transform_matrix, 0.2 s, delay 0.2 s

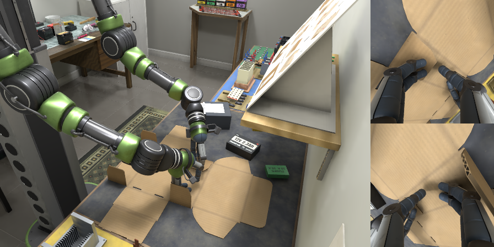R 608 -40 26, 21 31 -93, -52 -76 -38, 24, tips 0 -21 145, 12 20 147, -12 20 147. L 603 49 32, 22 -31 -93, 53 -76 38, 22, tips 0 21 146, 12 -20 146, -12 -17 146. Base. Camera 814 -631 691, -30 77 -57, 92 39 3
right matrix: 0.824 -0.525 0.213 0.608 -0.567 -0.764 0.309 -0.040 0.001 -0.376 -0.927 0.026; gripper: 0.024; thumb: 0.000 -0.021 0.145; index: 0.012 0.020 0.147; middle: -0.012 0.020 0.147
left matrix: 0.818 0.532 0.219 0.603 0.575 -0.757 -0.311 0.049 0.000 0.380 -0.925 0.032; gripper: 0.022; thumb: 0.000 0.021 0.146; index: 0.012 -0.020 0.146; middle: -0.012 -0.017 0.146
base: 0.000 0.000 0.000

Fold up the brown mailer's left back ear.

right matrix: 0.825 -0.524 0.211 0.607 -0.565 -0.765 0.309 -0.040 -0.001 -0.374 -0.927 0.045; gripper: 0.038; thumb: 0.000 -0.021 0.146; index: 0.012 0.034 0.150; middle: -0.012 0.033 0.150
left matrix: 0.818 0.532 0.219 0.599 0.575 -0.757 -0.311 0.062 0.000 0.380 -0.925 0.066; gripper: 0.025; thumb: 0.000 0.022 0.145; index: 0.012 -0.021 0.147; middle: -0.012 -0.023 0.147
